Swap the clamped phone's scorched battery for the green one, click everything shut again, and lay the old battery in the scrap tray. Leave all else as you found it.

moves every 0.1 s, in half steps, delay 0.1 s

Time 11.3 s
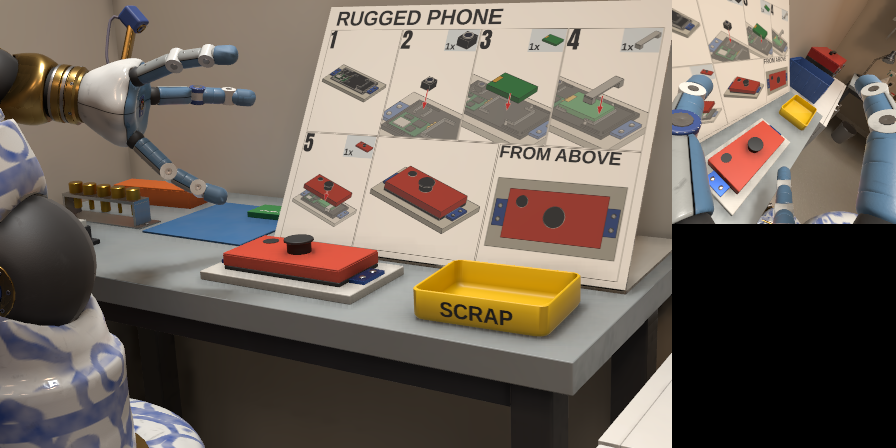C515 R472535506598518491489509401142t500418647i571541647m429541647e403475446

hold
Re519492506
Re547482513
Re558480514
Re554486515
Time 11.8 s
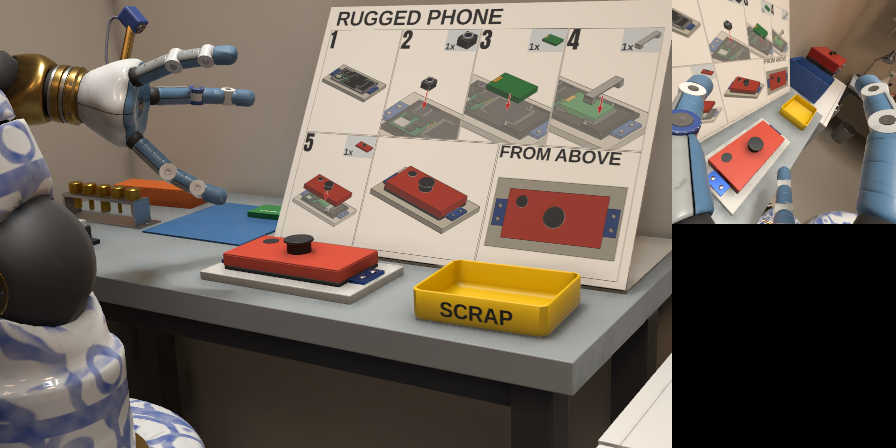C515 R472535506598518491489509401142t500418647i571541647m429541647e408473448

Re546490515
Re541492515
Re534494512
Re531496512
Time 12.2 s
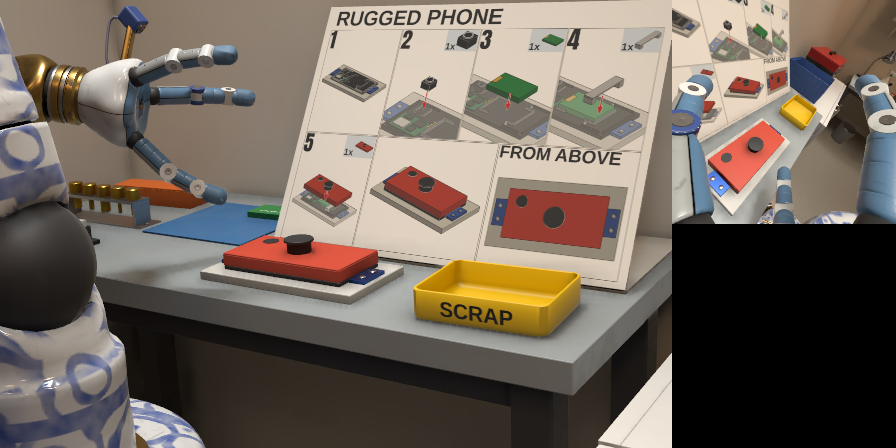C515 R472535506598518491489510401142t500418647i571541647m429541647e419470451

Re528498511
Re527498510
Re524498509
Re522500509
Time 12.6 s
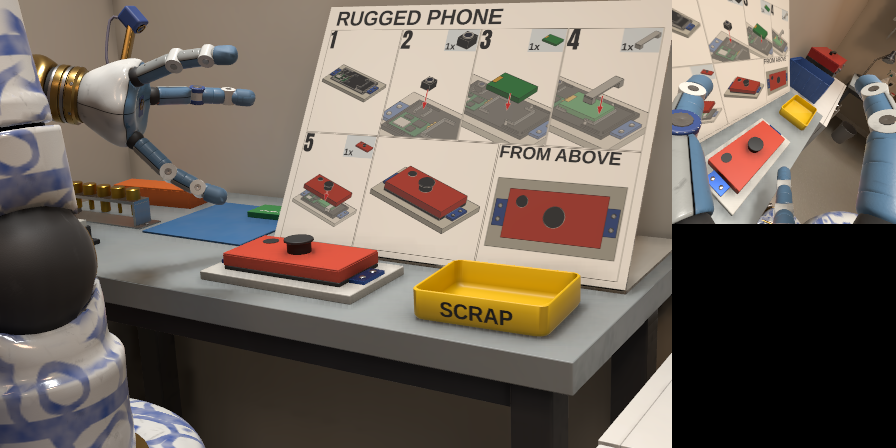C515 R472535506598518491489510401142t500418647i571541647m429541647e426470453

R501502502e522500509
Re522500509
R502500499508500501500t500506500i495497500m505497500
R502500496524500502500t500512500i490494500m510494500
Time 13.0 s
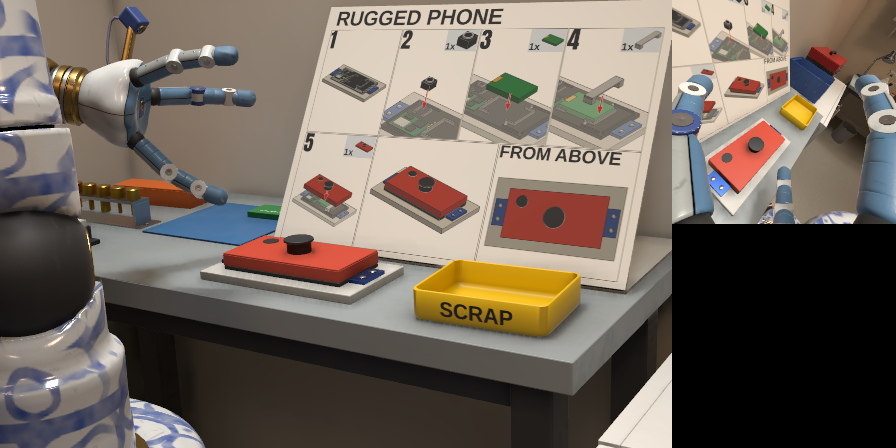C515 R472535506598518491489511401142t500418647i571541647m429541647e430470455

R502498496541500505500i490494500m510494500
R504498495558502507500t500509499i491495499m509495499
R504498492570504510500t500506500i491495500m509495500
R504500492578506514500t500506500i490495500m510495500
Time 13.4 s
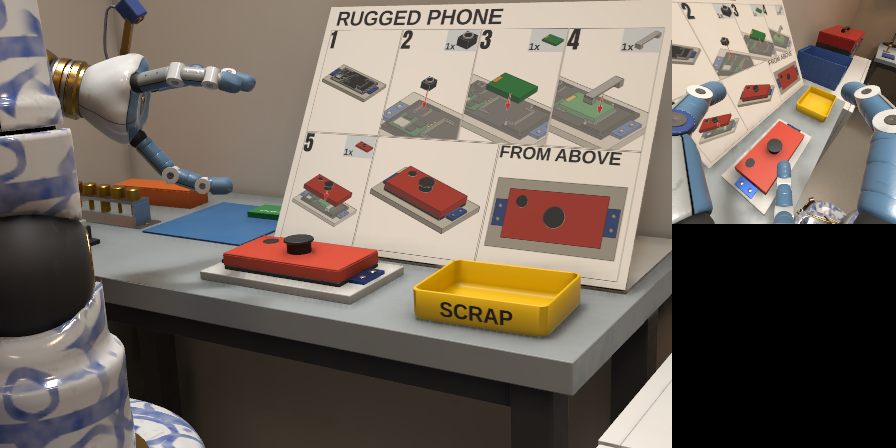C515 R472535505597524498487545412120t500432647i559534647m442534647e432468449

R507500492583508518500t500506500i490494500m510494500
R507500492584510520500t500507500i490494500m510494500
R506500491583512521500t500507500i490494500m510494500
R507500492581512525500t500508500i490494500m510494500
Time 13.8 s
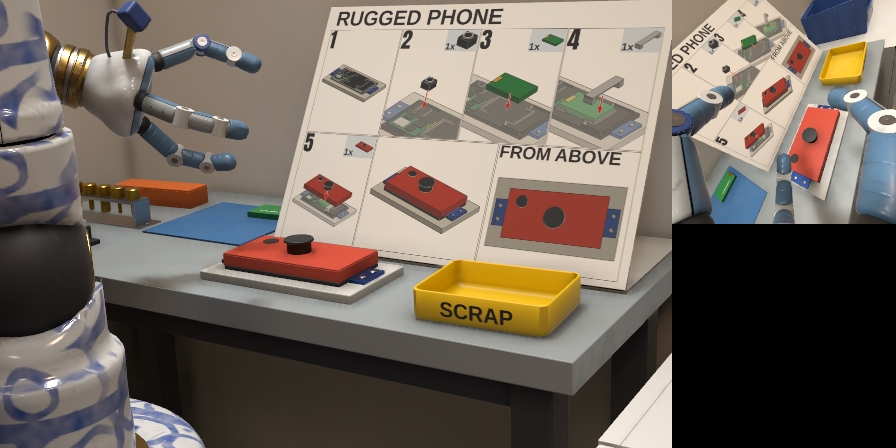C515 R473536504594534511474586456097t500439647i547527647m453527647e436466437

R507500492580514528500t500508500i490494500m510494500
R507500492579518529500t500509500i490494500m510494500
R508500494577520533500t500509500i489494500m511494500
R510502493575520537500t500509500i490494500m510494500
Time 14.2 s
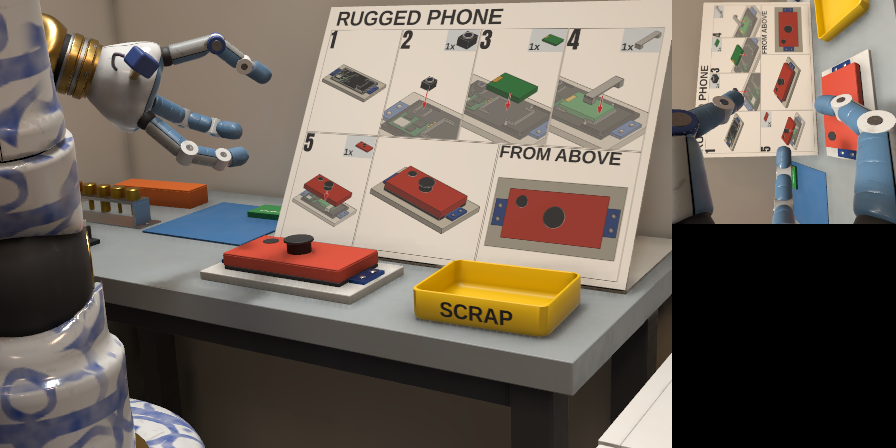C515 R475536502588542523454587517073t500449647i536520647m464520647e441466424

R510502493573522538500t500512500i495497500m505497500
R508504494571526542500t500512500i496498500m504498500
R508504494568528544500t500512500
R511504494566528546500t500503499i492496498m507496498
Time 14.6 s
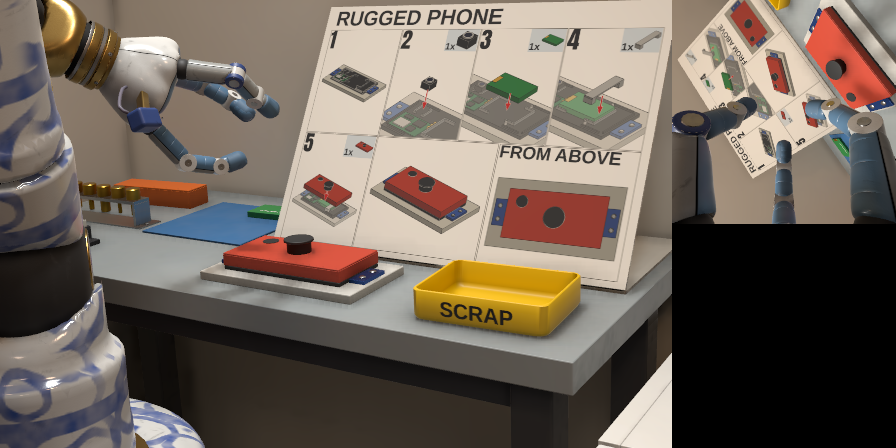C515 R476537501579551535441546566052t500463647i528516647m472516647e444468411

R509506496563530548500t500512496i481489492m519489492
R509506496558534552500t500502499i498498499m503498499
R510508497555536554500t500511498i492495497m509495497
R513510498550538557500t500497502i511506504m489506504
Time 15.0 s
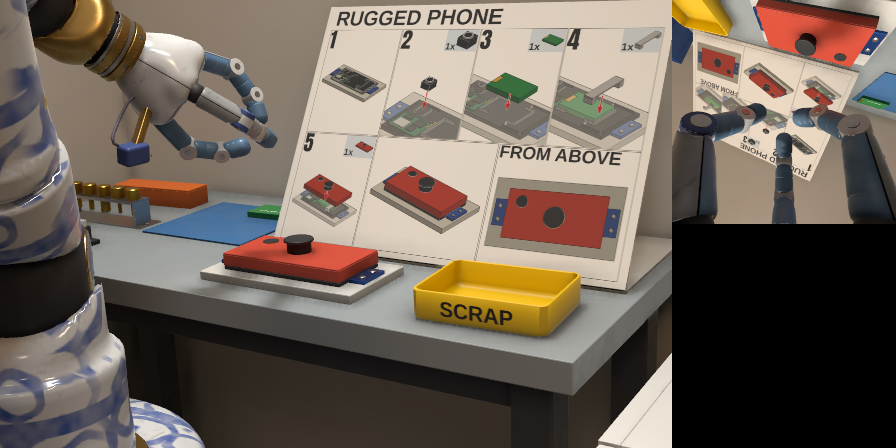C515 R478539501567560543455488588030t500471645i518510643m483510643e445472399

R513510500543540558500
R513510500536542555500
R511512502529542553500
R512512503524540552500
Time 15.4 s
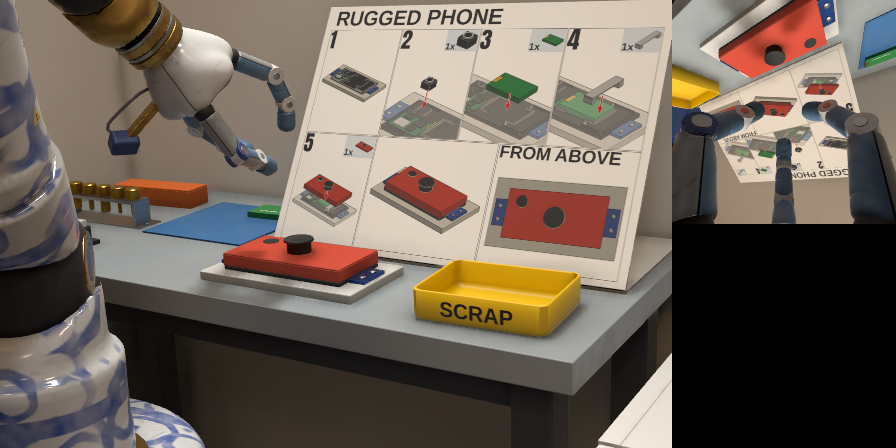C515 R481541501553572545498448585044t500469646i526515646m474515646e445475394

R512512506517540550500
R511514504509540546500
R510516507504538542500
R510516507498536541500
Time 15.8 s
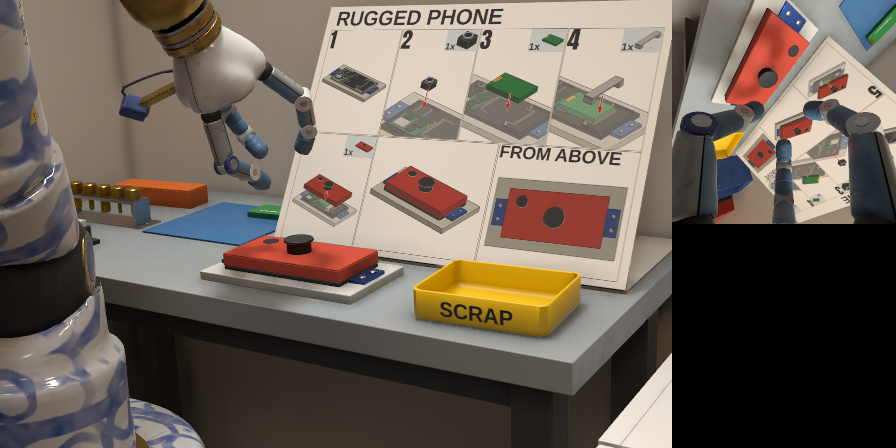C515 R483545502537584540543446572046t500469646i527515646m473515646e445473398

R512516509493536538500
R510518510488534534500
R510518513482532533500
R511518514478530531500
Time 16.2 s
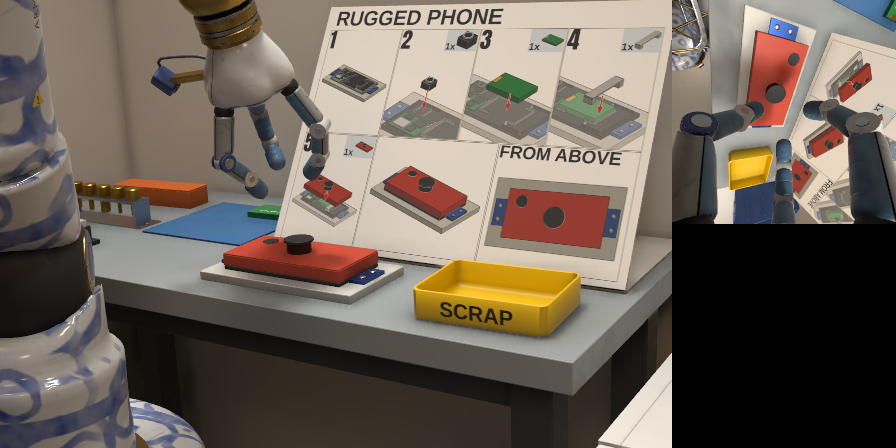C515 R485549503520594526574468559046t500469646i527515646m473515646e447469411

R511520512476526525500
R510520513475520521500
R508514511479514518500
R506510508484508512500
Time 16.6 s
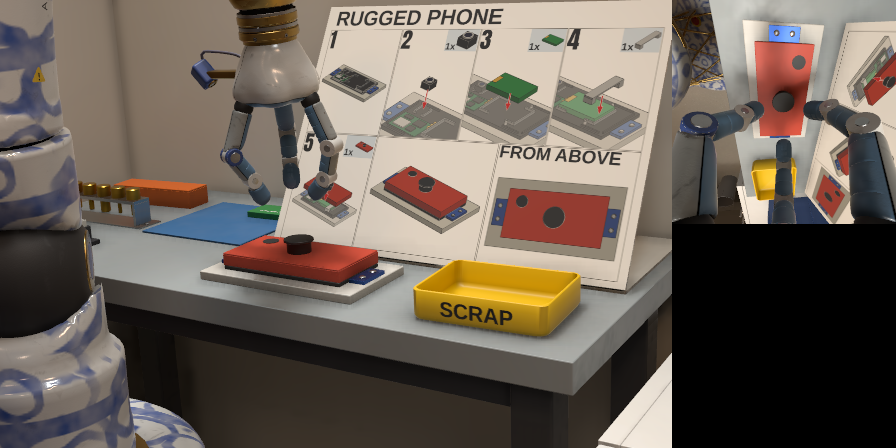C515 R487553505505600506588493547046t500469646i527515646m473515646e445466433

R502508503490504507500
hold
hold
R500502500
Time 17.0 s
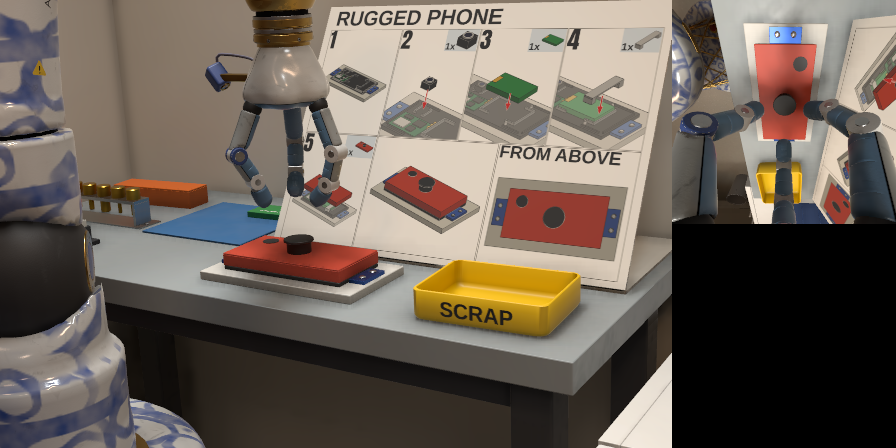C515 R487555506500600500589500545046t500469646i527515646m473515646e443467443

R503518500
R504534499
R505542496502502499500
R505542496
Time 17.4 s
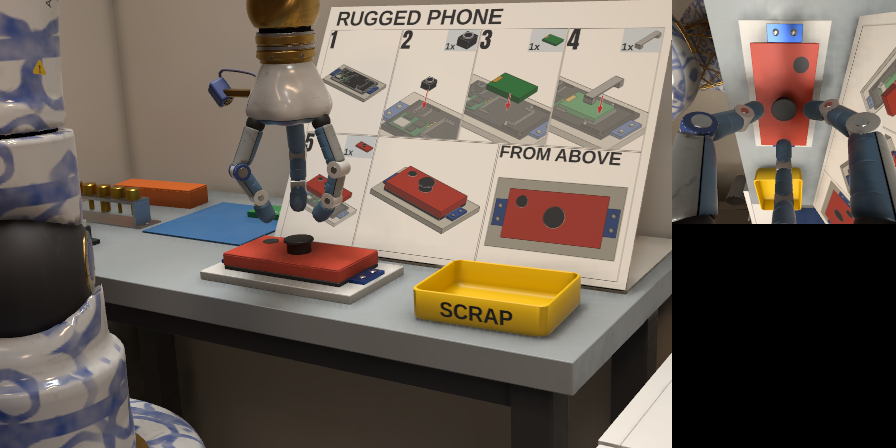C515 R488560506500600500589500545046t500469646i527515646m473515646e443467445

R502536499
R500528500
R500516500
hold
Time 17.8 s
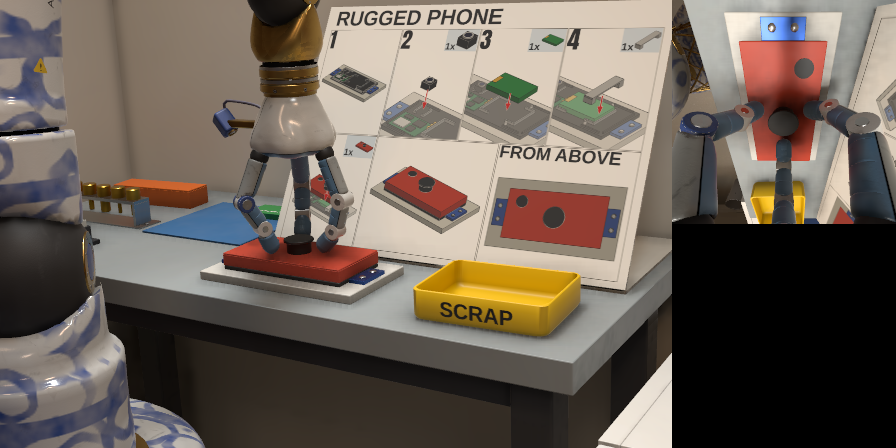C515 R488567506500600501590499544046t500469646i527515646m473515646e443468448

hold
hold
Rt500505500i495498500m505498500
Rt500511500i490495500m510495500
Rt500511500i490494500m510494500
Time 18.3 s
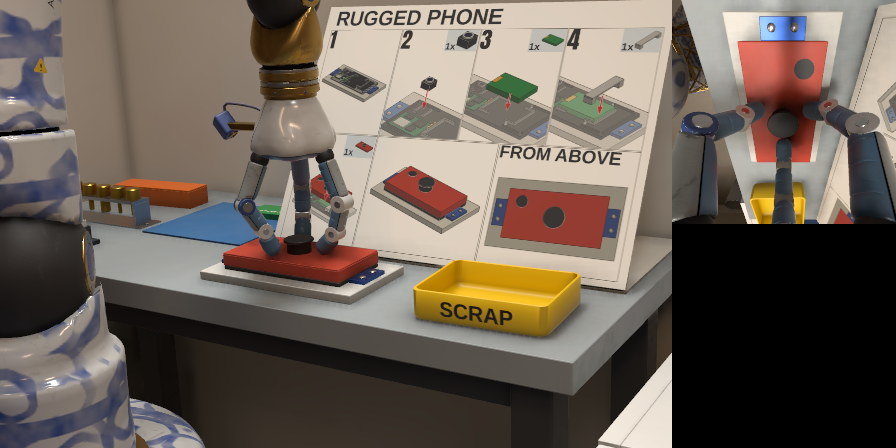C515 R488568506500600501590499544042t500471646i525515647m475515647e443468449

Rt500512500i490494500m510494500
Rt500502499i497498498m503498498
Rt500512494i485491491m515491491
Rt500522486i473484479m527484479
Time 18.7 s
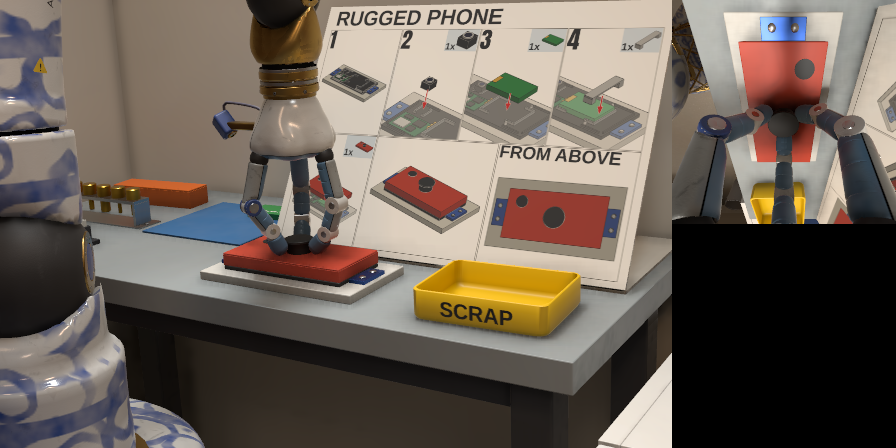C515 R488568506500600501590499544027t500478647i518511647m482511647e443468449

Rt500527483i468481475m532481475
R502494499m530482476
R503486500t500525485i470482477m529482477
R500484500t500524486m529482478
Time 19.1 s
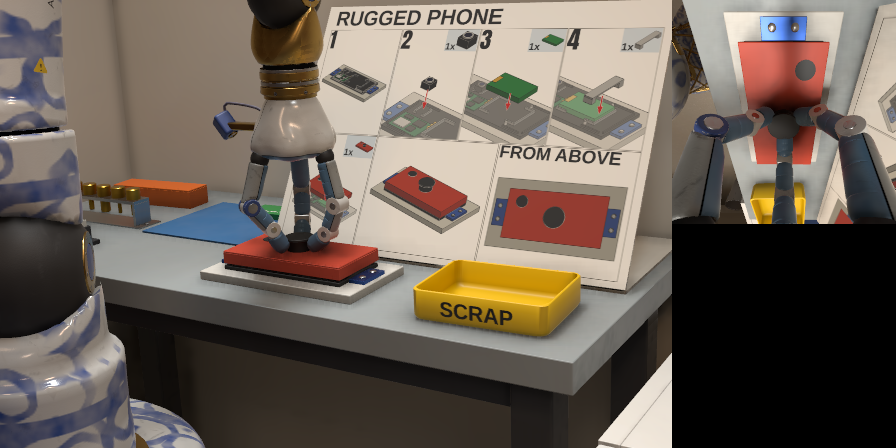C515 R488567506500600501590499544023t500480645i516510645m484510645e443468449

R498484501
R500482500
R500478500
R500482500
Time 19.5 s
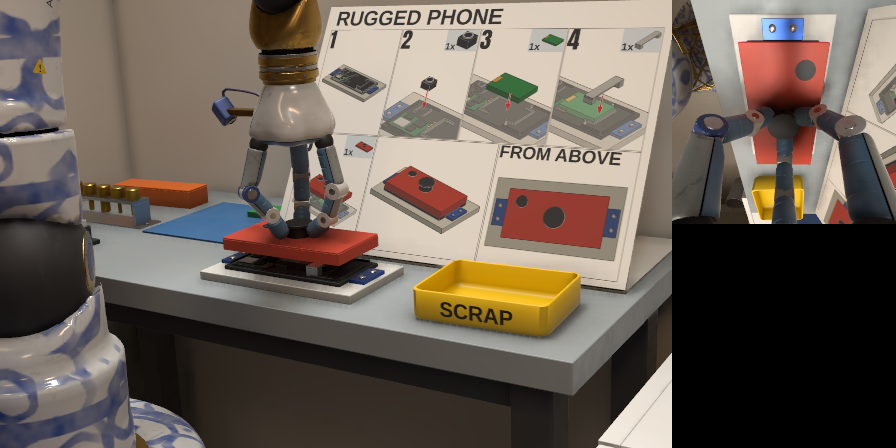C515 R488563506500600501590499544023t500480645i516510645m484510645e443467446

R500492500
hold
hold
hold
R496486501511500492500
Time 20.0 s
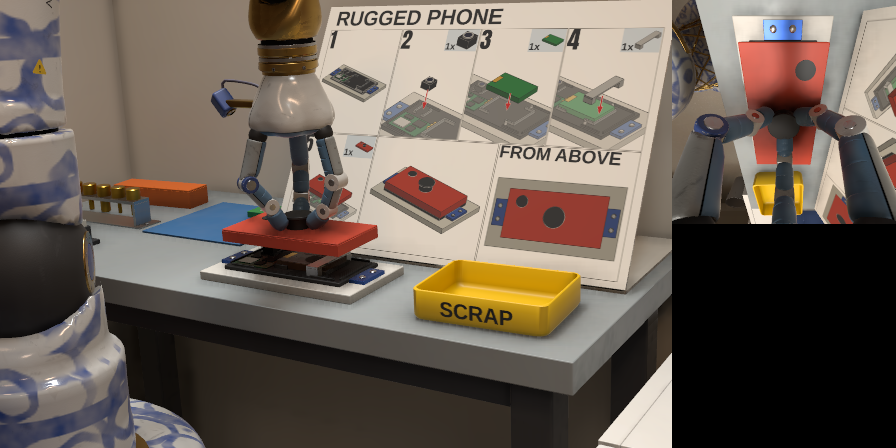C515 R488562506500600501590499544023t500480645i516510645m484510645e443467445

R490474503522500483500
R478470504535500479500
R463472517545498477500e525506369
R441476528550498480500
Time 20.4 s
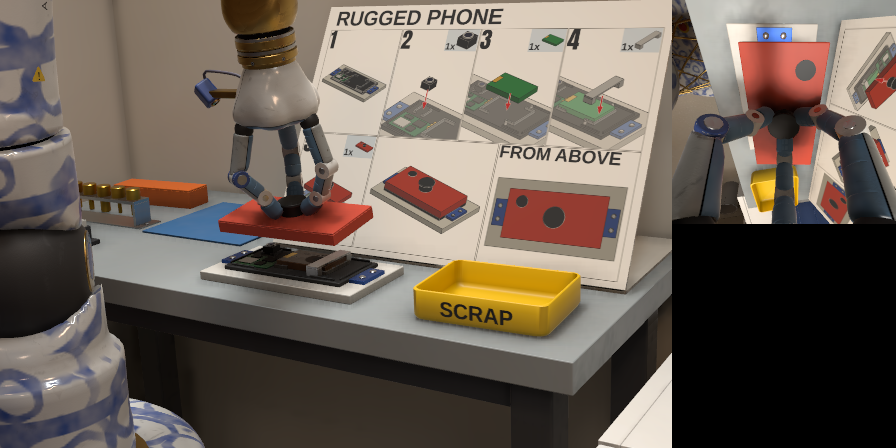C515 R486557507511598517589483543022t500480645i516510645m484510645e445466429

R424484539547498490500
R416498548534496502500
R411510551516496511500
R415524553493496518500
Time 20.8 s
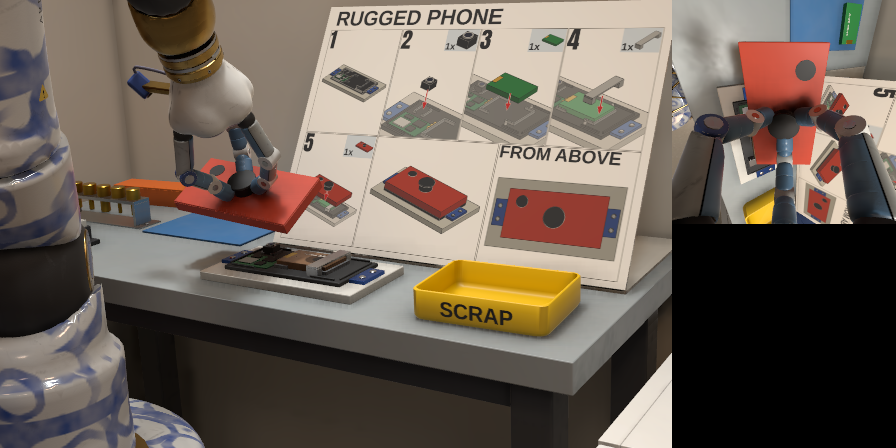C515 R471553517518586548586462535022t500480645i516510645m484510645e446468413

R418534551473496520500
R432540546457498519500i471481478m528481478
R444544539449498515500
R461542529451498511500
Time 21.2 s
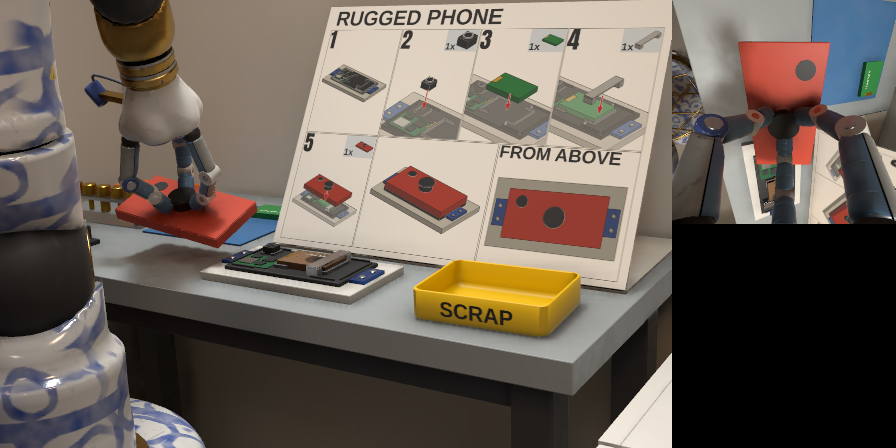C515 R453560527506595532589480541022t500480645i516510645m484510645e442466434

R479538518460500507500
R493532508475500503500
R497528502487500502500
R500518500
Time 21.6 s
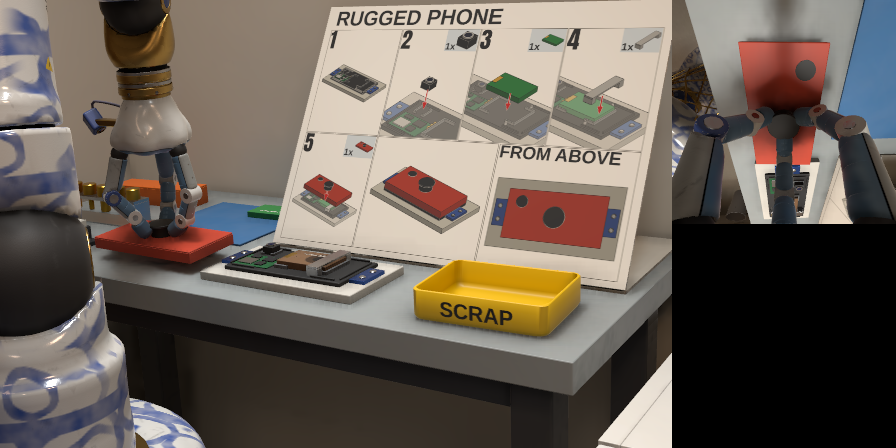C515 R447569531501600503590498544022t500480645i516510645m484510645e434470457

R502512499
hold
hold
R500504500t500519490i478485485m522485485
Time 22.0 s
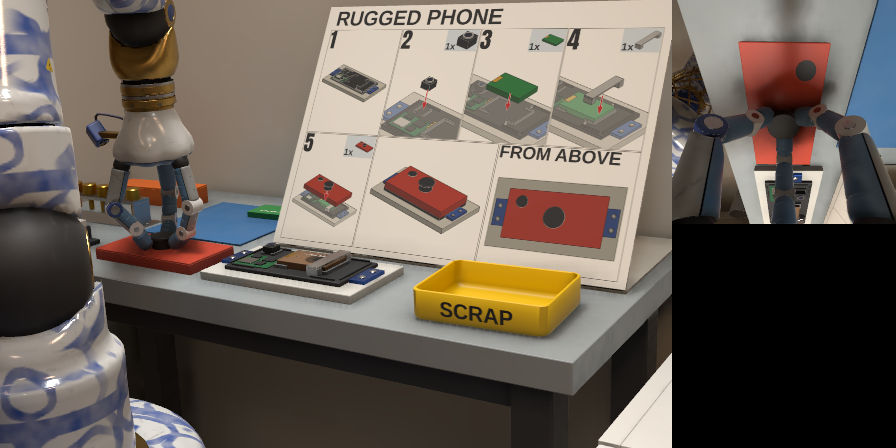C515 R447572531500600501590500544022t500480645i516510645m484510645e434471460

Rt500507497i492494496m508494496
Rt500499500i500500501m500500501
Rt500499500i501501500m499501500
Rt500498500i502501500m498501500
R500502500t500498500i502502500m498501500
Rt500493501i507504501m494504501
R500498500t500485501i514508501m486508501
R500486497509500498500t500476501i522512501m478512501
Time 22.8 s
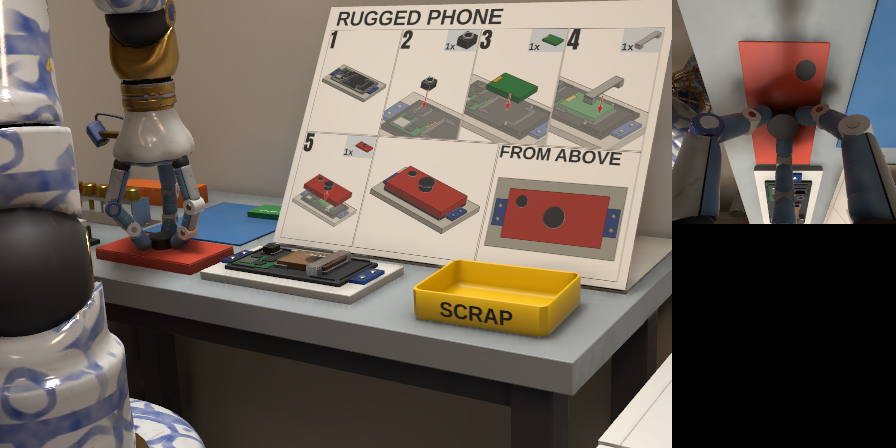C515 R447572531500600501590499544028t500477645i519511645m481511645e434471460

R505472494519500499500t500475501i526514500m477513501
R518464487534500495500t500481500i519510500m482510500
R532466479547500493500t500488500i512507500m488507500
R549468466550500487500t500494500
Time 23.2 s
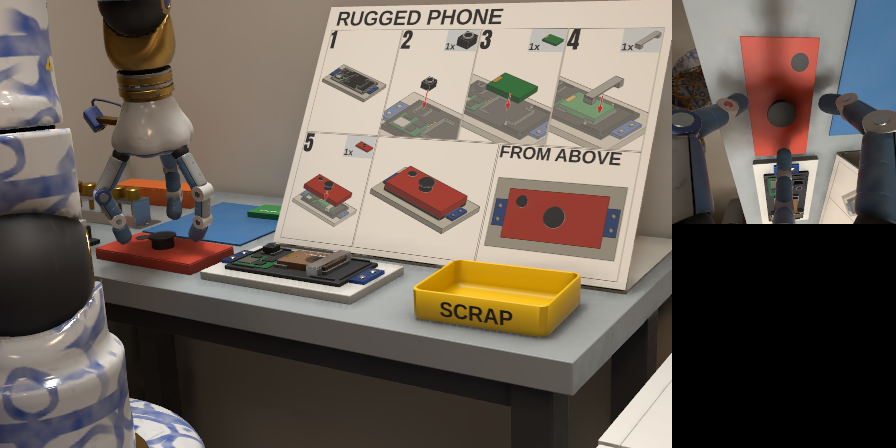C515 R449567530502599516590491543083t500450646i543525646m458524646e437468449

R565470457551500482500i502501501
R574476452540502480500
R581482448526504478500
R586490448511506477500
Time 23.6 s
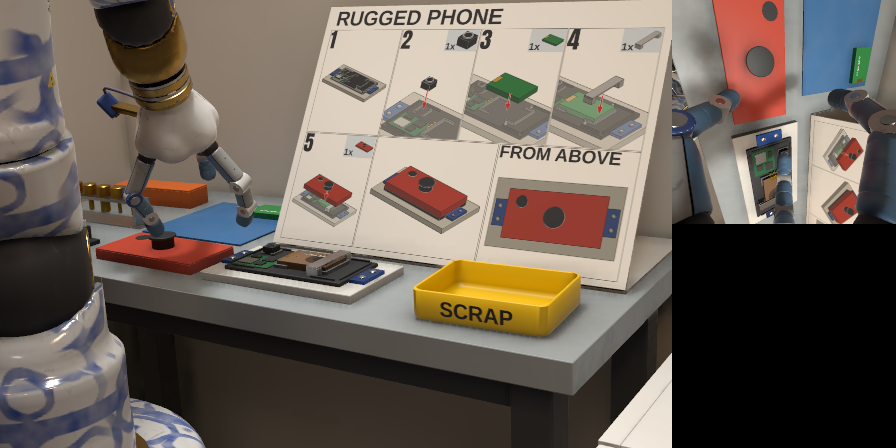C515 R463560522513586550587466536096t500444646i549528647m452528646e446467420

R589496449496506481500
R591502452480506487500e508504491
R590506453469506495500
R585514457459506508500
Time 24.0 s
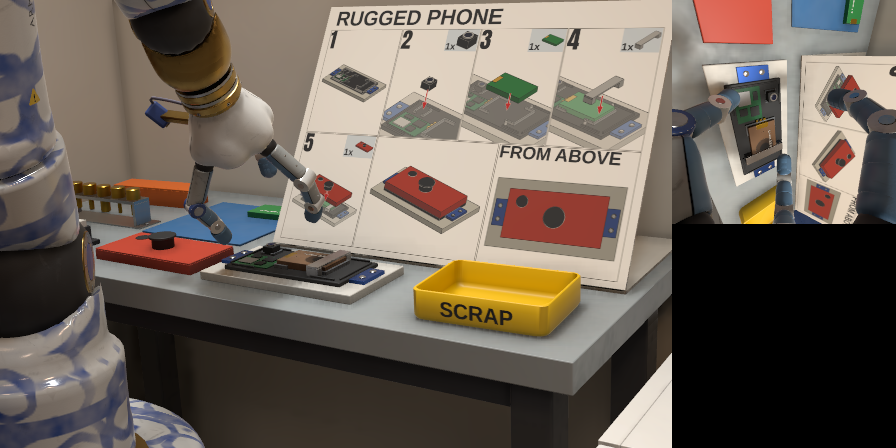C515 R482559510525584549583455533096t500444646i548528647m452528646e446469411

R577522463450504520500
R560526473449502525500
R540524483457500527500
R524520495469500523500
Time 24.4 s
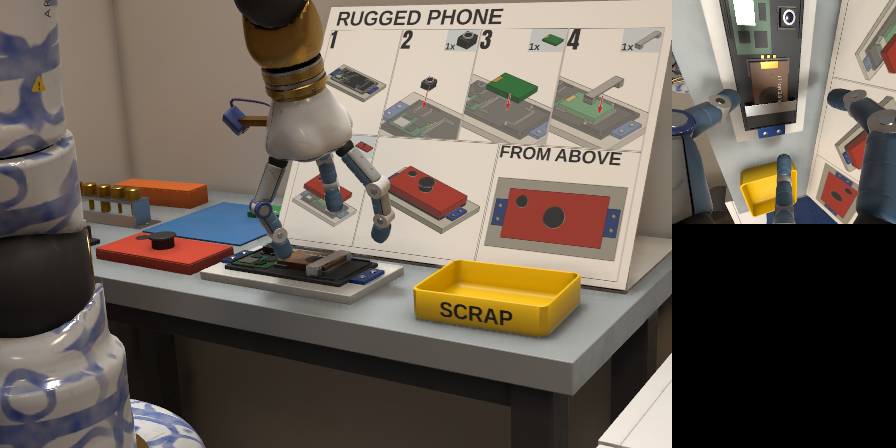C515 R498564500514597517588480543096t500444646i548528647m452528646e447466431

R513518500480500517500
R506512501489500508500
hold
hold
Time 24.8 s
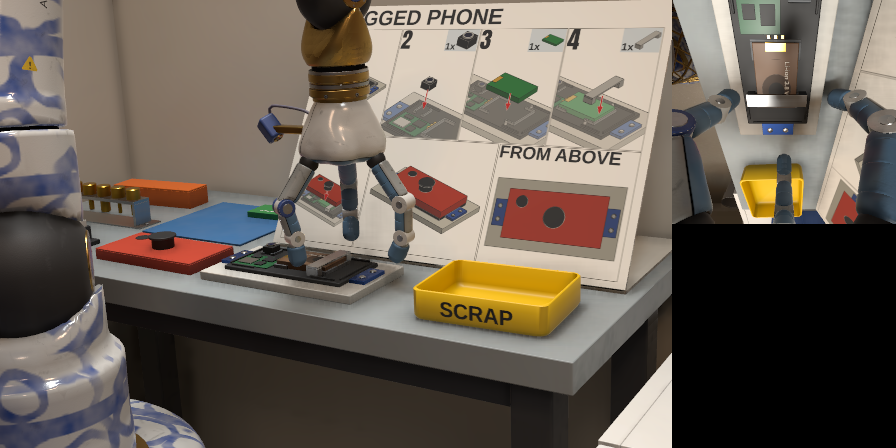C515 R501568499501600501589499545096t500444646i548528647m452528646e442469455

hold
R499510498
R499520498502500499500
R503518500
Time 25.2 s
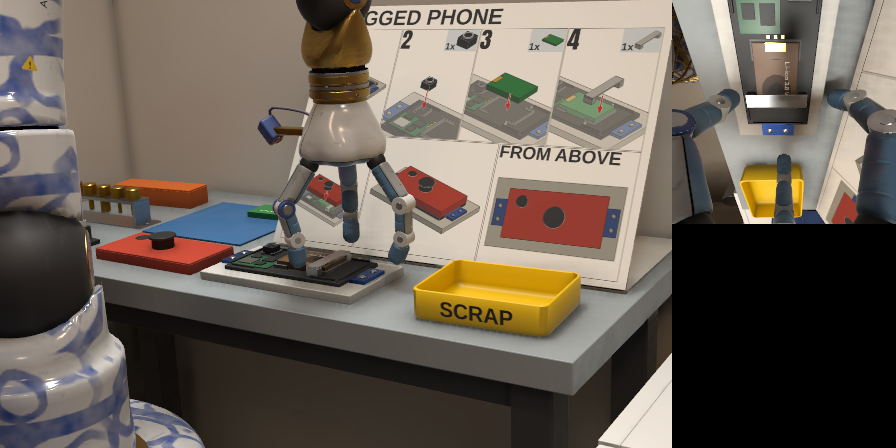C515 R501569499501600500589499545096t500444646i548528647m452528646e442470456

R507508502
R510502507
R512500509
R513500508
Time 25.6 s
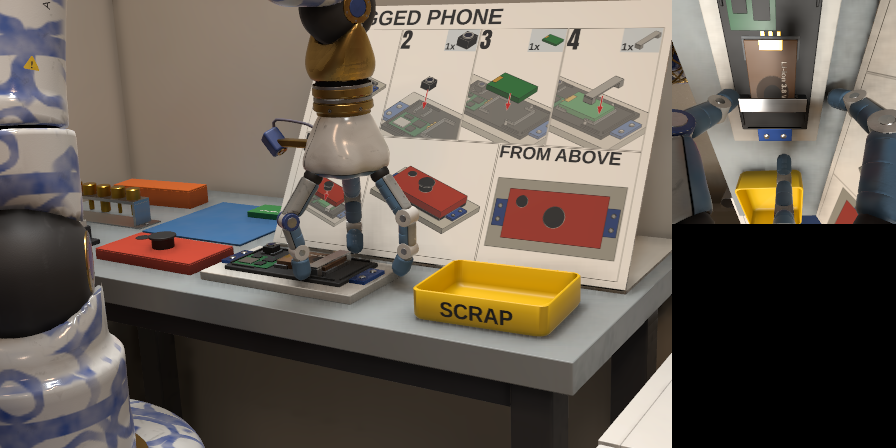C515 R502572500501600501589498545096t500443646i548528647m452528646e442471459

R514500509t500504501
R516500511t500506501
R516500511t500510501
R510500510502502499500t500514501
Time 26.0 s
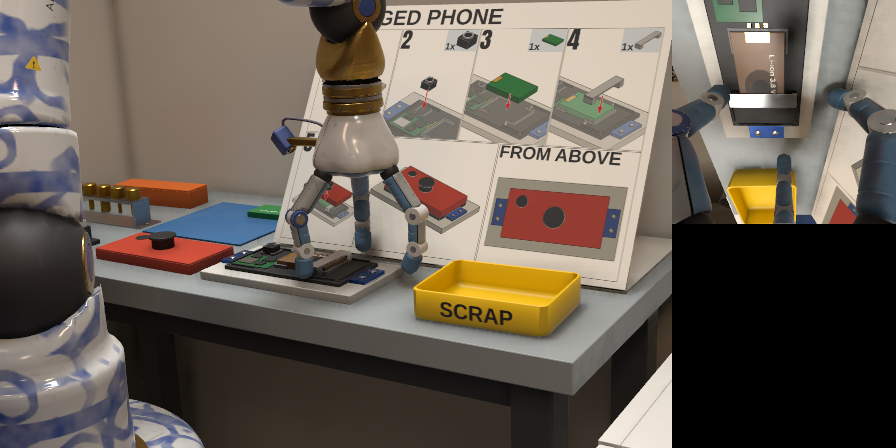C515 R504572501501600501589499545102t500434646i548528647m452528646e443472462

Rt500518501
Rt500521501
Rt500523501
R505498506t500525500
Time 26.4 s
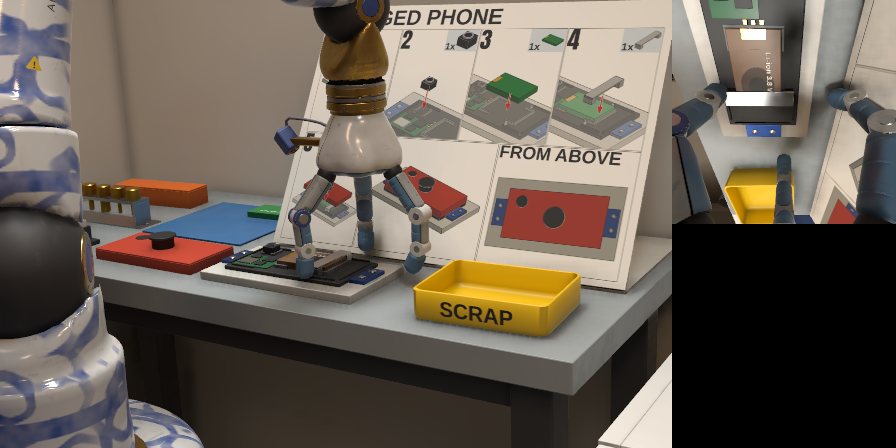C515 R505572501501600501589499546103t500433646i548528647m452528646e443472463

R500498503t500526500
R492498499t500528499
R488496494t500527499e490492483
R488494494t500524498
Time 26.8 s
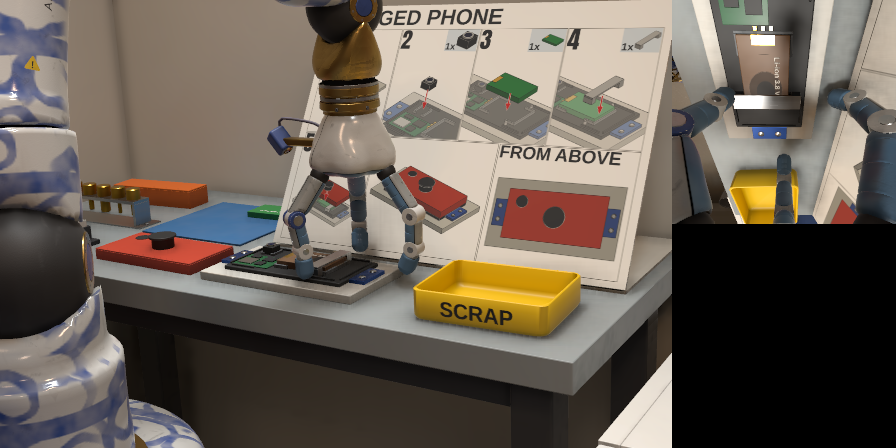C515 R503571500501600501589499546097t500442647i548528647m452528646e443471460

R488496491
R489498488
R492498493t500510498
R500498497t500504499
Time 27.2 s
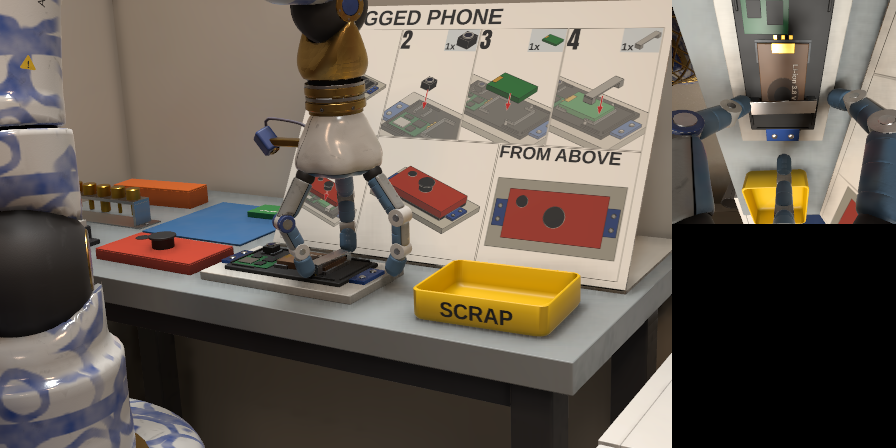C515 R500571498502600501589498545086t500458646i548528647m452528646e442469455

Rt500499500
Rt500497501
R502500499t500495501
Rt500493501
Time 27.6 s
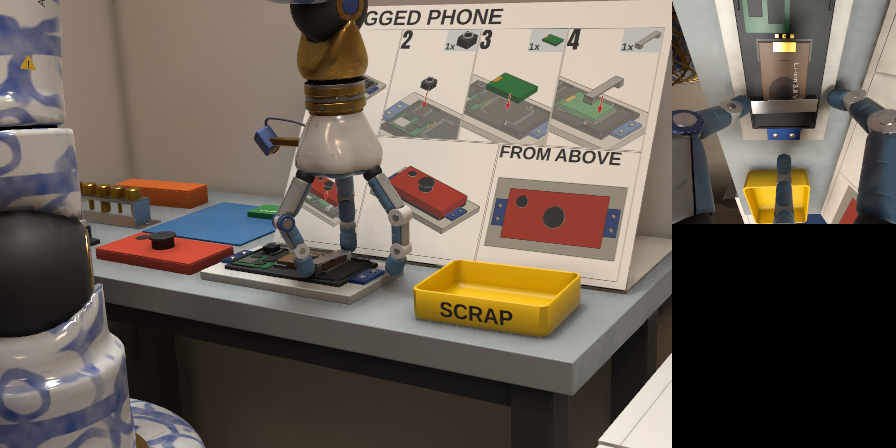C515 R500571497502600501590498545088t500456646i548528647m452528646e442469455

Rt500491501
Rt500491500
hold
Rt500505500i497499500m504497501
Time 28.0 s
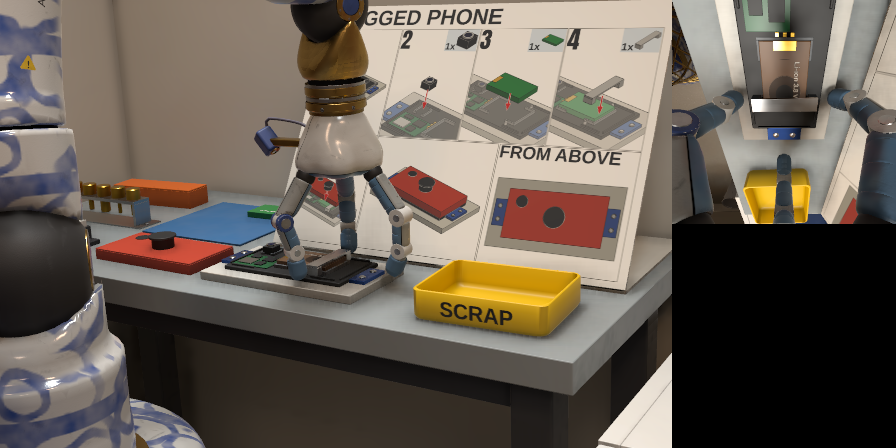C515 R500571497502600501590498544094t500446647i548528647m452528646e442469454

Rt500512500i492496500m509495501
Rt500512500i490494500m511494500
Rt500511500i490494500m510494500
Rt500505500i490494500m505497500
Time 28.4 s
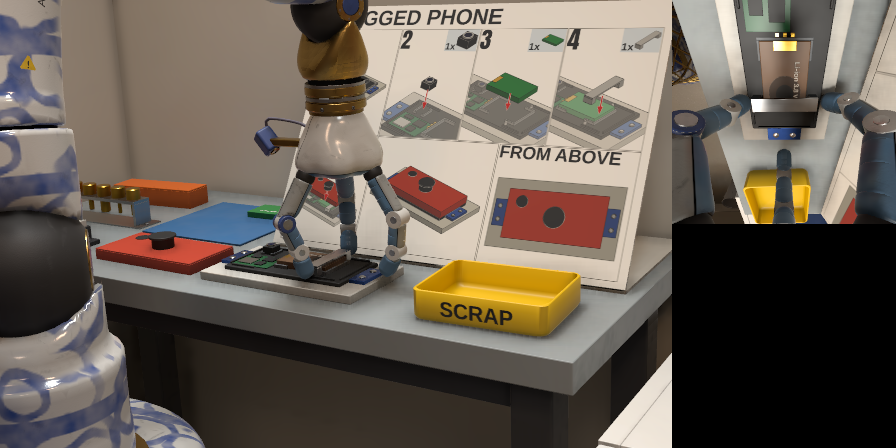C515 R500571497502600501590498544075t500456647i541524647m460523647e442469454

Rt500500499i495497500m504497500
Rt500502500i499499500m501499500
Rt500506499i495496499m505497499
Rt500511499i491494498m509495498
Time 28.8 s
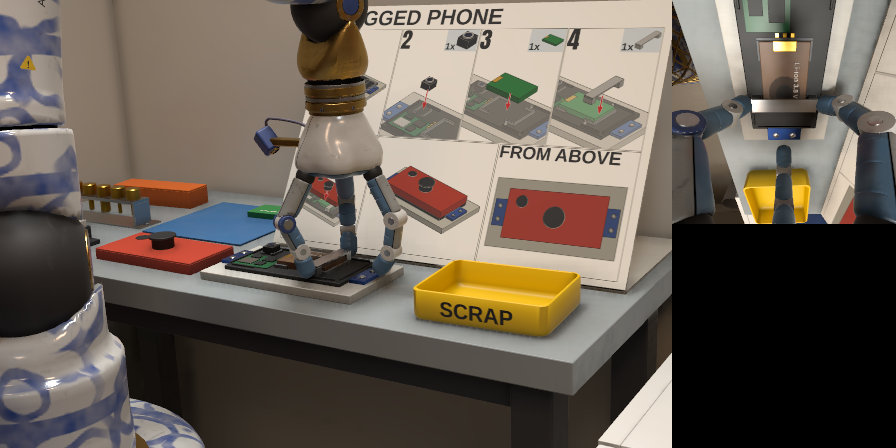C515 R500571497502600501590498544069t500457647i538523647m464520647e442469454

Rt500510498i490493497m509495498
R500498500t500511498i489492497m508496498
R502492499t500510498m504498499
R503486500i491491498
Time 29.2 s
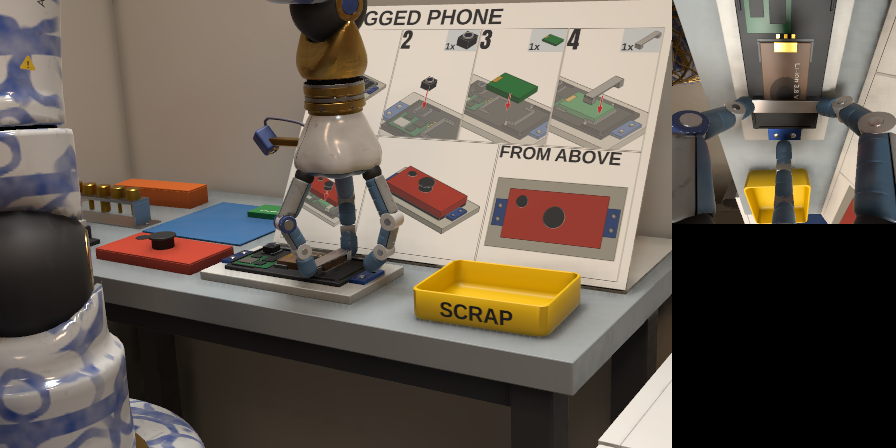C515 R500571497502600501589498545060t500459647i536523647m474515645e442469454

R501480502i491490498
R500478500
Ri492488498
R500496500
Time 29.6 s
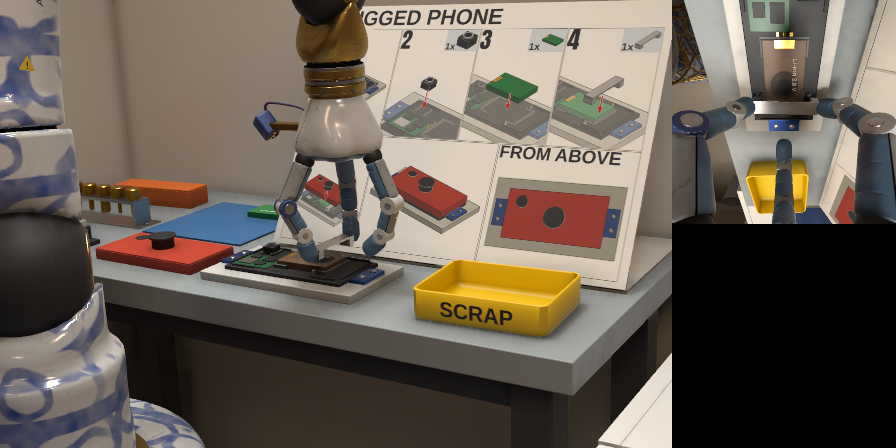C515 R500566497502600502590498544059t500460647i535524646m475515644e442468451

hold
hold
R497490502508500491500i493487498
R492480506517500482500
